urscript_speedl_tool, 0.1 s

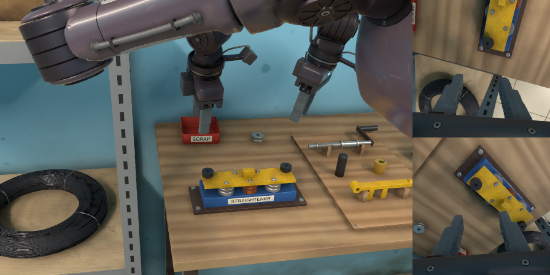R 221 435 882, -22 97 3, -49 -9 -87, 46. L 2 427 822, -5 97 24, 25 25 -94, 46. Base. Camera 656, 2 50 87, 100 -3 0

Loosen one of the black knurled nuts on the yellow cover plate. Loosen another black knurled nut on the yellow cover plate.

speedl(in_tool([-0.023, 0.033, 0.008, 0.33, 0.39, 1.52]), a=5) # right
rq_move(149) # right
speedl(in_tool([0.044, -0.047, 0.039, -0.48, 0.03, 0.73]), a=5) # left
rq_move(149) # left
set_base([0.000, 0.000, 0.00])
